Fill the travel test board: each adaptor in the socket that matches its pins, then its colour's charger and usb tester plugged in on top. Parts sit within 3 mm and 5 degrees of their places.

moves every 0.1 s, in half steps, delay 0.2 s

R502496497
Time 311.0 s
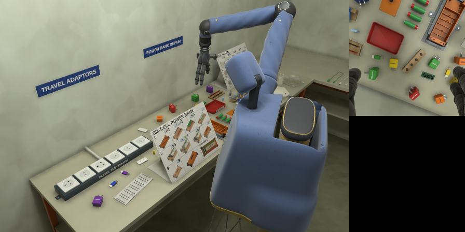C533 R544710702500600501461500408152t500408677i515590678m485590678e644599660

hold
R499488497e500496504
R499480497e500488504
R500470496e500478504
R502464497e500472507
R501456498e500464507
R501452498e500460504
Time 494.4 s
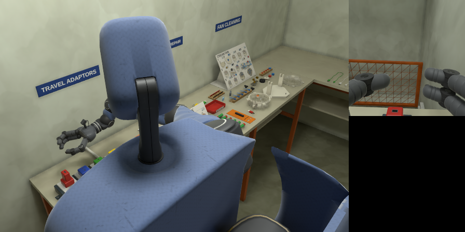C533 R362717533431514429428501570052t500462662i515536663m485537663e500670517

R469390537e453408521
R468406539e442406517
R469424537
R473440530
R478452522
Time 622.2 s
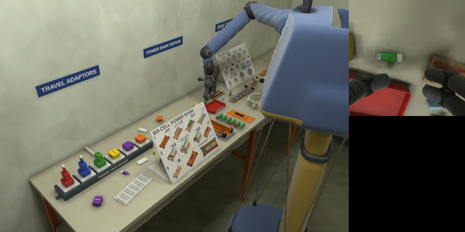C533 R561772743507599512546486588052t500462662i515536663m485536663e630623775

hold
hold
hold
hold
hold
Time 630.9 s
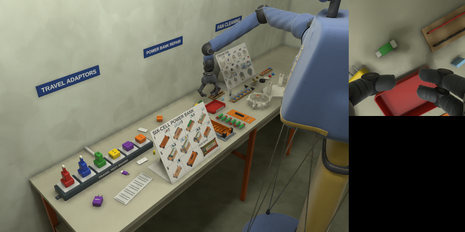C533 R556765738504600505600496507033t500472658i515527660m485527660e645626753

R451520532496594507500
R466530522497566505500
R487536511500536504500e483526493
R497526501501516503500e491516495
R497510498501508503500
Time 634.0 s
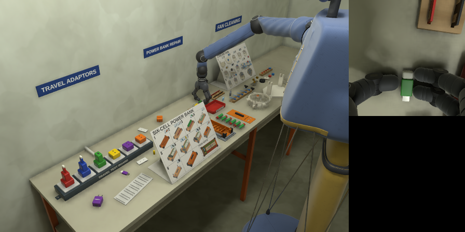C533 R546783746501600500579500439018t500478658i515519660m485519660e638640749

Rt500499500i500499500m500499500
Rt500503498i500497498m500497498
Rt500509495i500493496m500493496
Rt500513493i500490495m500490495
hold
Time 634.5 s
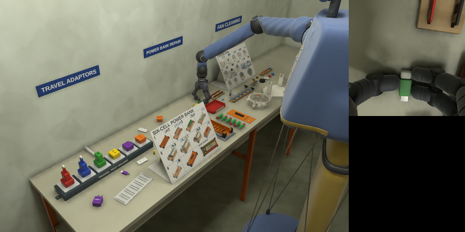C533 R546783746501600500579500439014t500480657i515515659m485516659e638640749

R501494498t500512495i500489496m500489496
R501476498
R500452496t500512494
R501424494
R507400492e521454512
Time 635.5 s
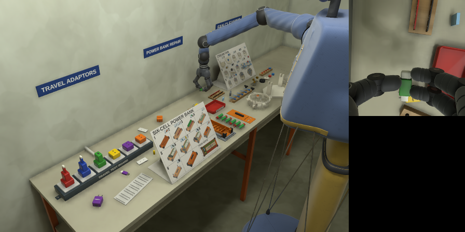C533 R548748743500600501579501439012t500480658i515515660m485515659e648623754

R522370462
R525382457
R529402454
R524422459e512460500
R519444467e504456498
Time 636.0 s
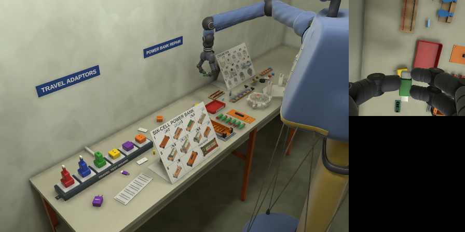C533 R555716732499600501579501439012t500480658i515515660m485515659e657611756

R511468481e499472497
Re498494499
hold
hold
R502496497
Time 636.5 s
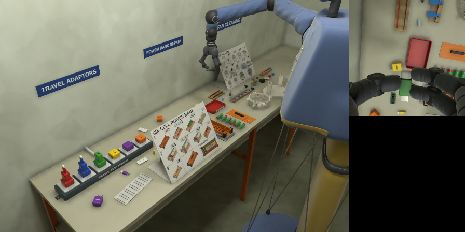C533 R557711730500600500579500439012t500480658i515515660m485515659e658605756

hold
R501494494
R501494494
hold
hold
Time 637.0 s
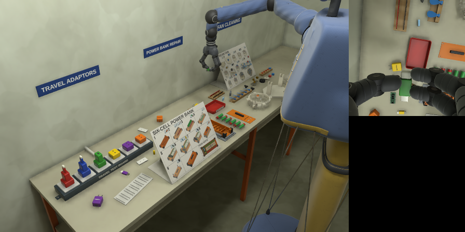C533 R557710729501600500579500439012t500480658i515515660m485515659e658605756

hold
B501500503
B506501512
B512503525
B518504538
B523506550
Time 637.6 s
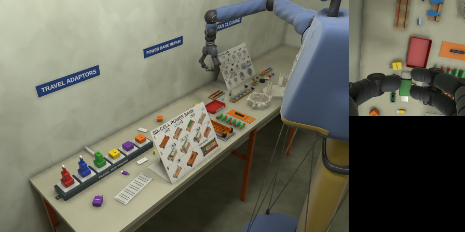C533 R552710727500600500580500440012t500480658i515515660m485515659e648605756

B528507561
B533509569
B535509574
B536510577
B536510578
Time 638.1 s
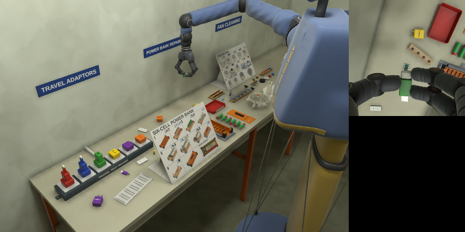C533 R498710695501600500592499461012t500480658i515515660m485515659e589605747

B535509575
B533508571
B529508562
B524507552
B519505542
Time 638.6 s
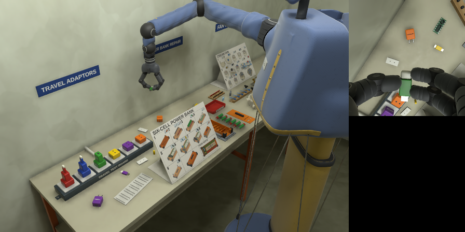C533 R450710647501600501599499486012t500480658i515515660m485515659e525605721

B513503528
B507501514
hold
hold
hold
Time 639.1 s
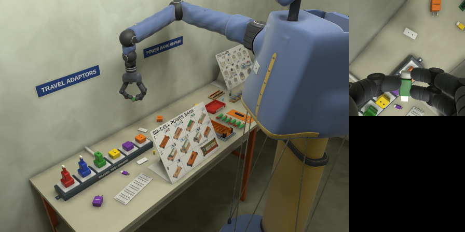C533 R437710628501600501600499495012t500480658i515515660m485515659e505605709

hold
hold
hold
hold
hold
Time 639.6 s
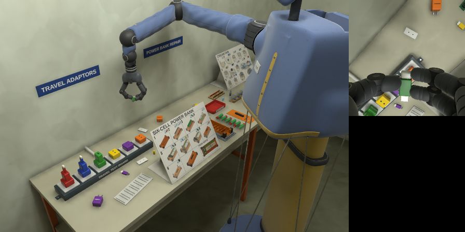C533 R437710628501600500600500495012t500480658i515515660m485515659e504605708

hold
hold
R492500482e484494484
R480502463499504502500e474488473
R468504444494522506500
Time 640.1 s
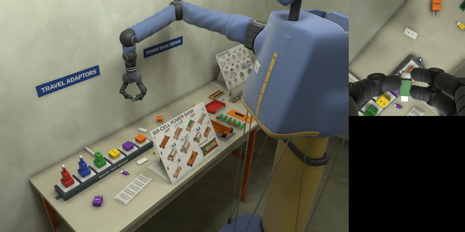C533 R437710628500600500600500495012t500480658i515515660m485515659e504604707

R464504435486546512500
R464506435477566516500
R465506438468580516500
R465506440461586514500e528542531
R469506442456588511500e536544537
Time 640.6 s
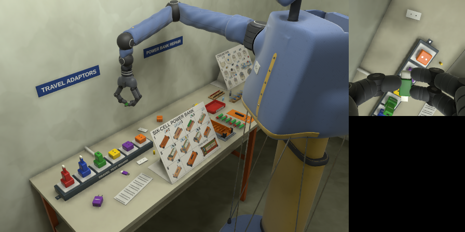C533 R427712611489599488588504452012t500480658i515515660m485515659e502608705

R472506444452588507500e541550538
R473506447447586504500e544554540
R472506449440584500500e547552539
R474508453438580496500
R476506454435574492500
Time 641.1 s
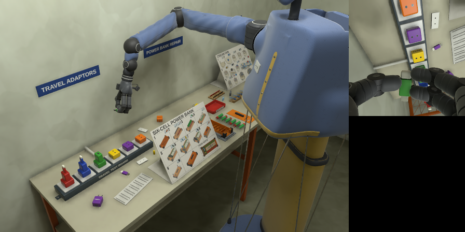C533 R419715598469589467535479409012t500480658i515515660m485515659e509620713

R476508454431572487500
R475508455427568483500e535558520
R475510455423564481500e530556515
R475512455422560480500
R475514455419556476500
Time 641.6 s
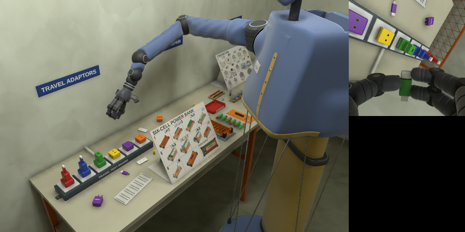C533 R411717585450568446472429435012t500480658i515515660m485515659e516633717

R474518453417550472500
R473520452415544471500i500489494e505586480
R473524452412538469500e499590469
R472528449410532468500e498602460
R472532449411526466500e495612449
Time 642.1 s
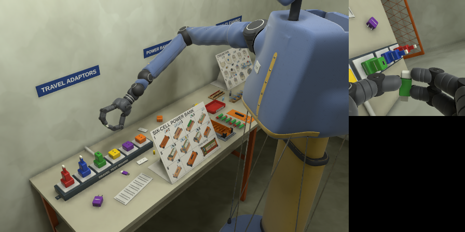C533 R403721572437539433437424514012t500480658i515515660m485515659e517653713

R471540446411520466500e496624435
R470546448417514468500e498626425
R474552453426510473500e501620419
R486548469450506482500
R497542485473502491500
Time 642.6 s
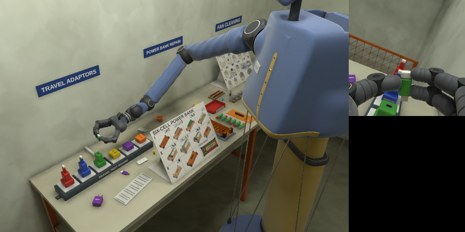C533 R394732558432504427427486567012t500480658i515515659m485515659e516682696

R502526497488502497500
R503512499494502499500
R501504498
hold
hold
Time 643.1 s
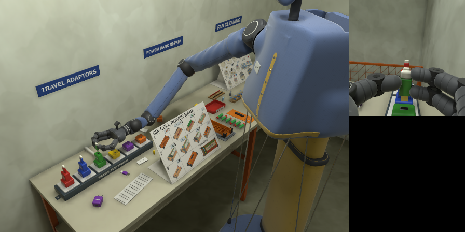C533 R393739556431498428428499569012t500480658i515515659m485515659e518690691

hold
hold
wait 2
R503498499
R501500498
hold
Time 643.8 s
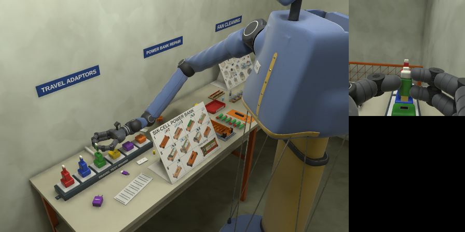C533 R393739556431498428428499569012t500480658i515515659m485515659e518690691

hold
R503496499
hold
R503498499
R503502499500498500500
R504504500501498498500
R504504500
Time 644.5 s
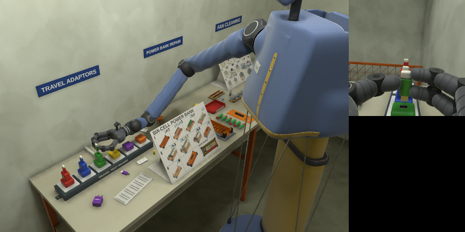C533 R393740556431498427427499569012t500480658i515515659m485515659e518691690

R504504500
R504506498
R504506498
R502502497
hold
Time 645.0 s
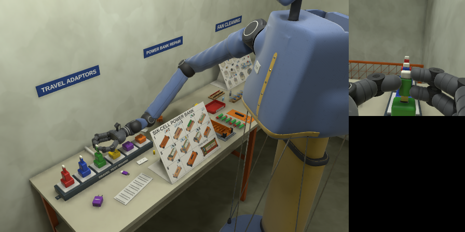C533 R393742556432499427427499568012t500480658i515515659m485515659e518691690

R500498496
R501500498
R503500499
R504500500
hold
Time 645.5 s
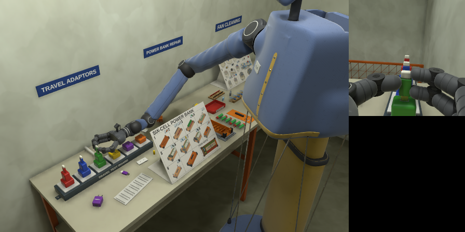C533 R393743556432499427427499568012t500480658i515515659m485515659e518692690

hold
hold
R504504498t500515492i500487493m500487493
R504512498t500521488i500483490m500482490
R503514499t500522486i500482489m500482489
R503516499501500498500t500523486i500480489m500480489
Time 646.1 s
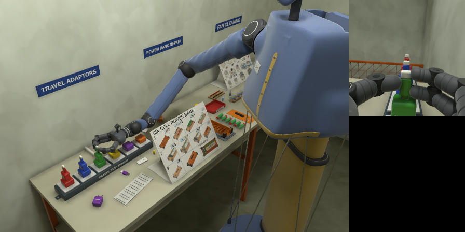C533 R393744556432499427427499568012t500481658i515515659m485515659e518692689

R505516499
R505514499e496502495
hold
R503512499
hold
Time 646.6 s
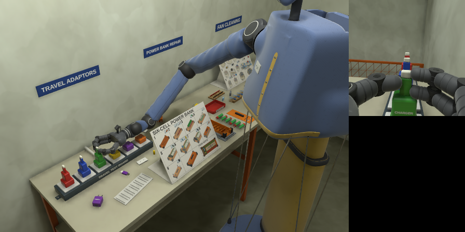C533 R393745556432499427427499568012t500481658i515514660m485515660e518692689

hold
R504504500t500518490i500485492m500485492
R504500500t500506497i500494498m500494498
R503498499t500499500i500501500m500501500
Rt500498500i500502500m500502500
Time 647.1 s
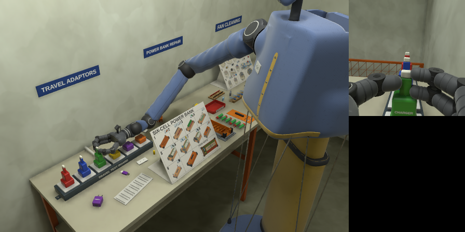C533 R393745556432500427427499568012t500481658i515514660m485516660e518692689

Rt500497499i500503499m500503499
R504498498t500496499i500504499m500504499
Rt500491501i500511500m500510500
Rt500494500i500509500m500511500
Rt500497500m500511500
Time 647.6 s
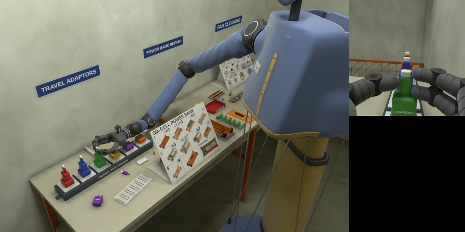C533 R393745556432500427427499568023t500475658i515520660m485519659e518692689

Rt500501500i500502500m500507500
R503492499m500500501
R512480507m500497500
R523464516m500496500
R541450524
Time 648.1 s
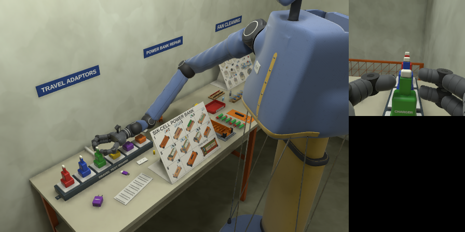C533 R394743558431500427427500569032t500472659i515526660m485528660e518691691

R561444526e529462557
R584454519e535466555
R594470506e538478546
R584482498e534490534
R563486495499498502500
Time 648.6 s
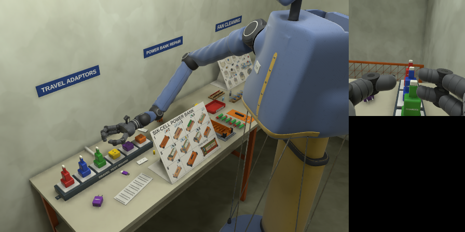C533 R413733563431500427427499569031t500472659i515526660m485526660e526683704

R534494497
R513496498
hold
hold
B499501497
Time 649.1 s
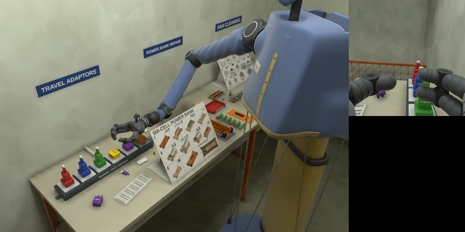C533 R419732563432500427427499568031t500472659i515526660m485526660e530683708

B497502488
B493505474
R505496499 B490508461
B487511449
B484513439
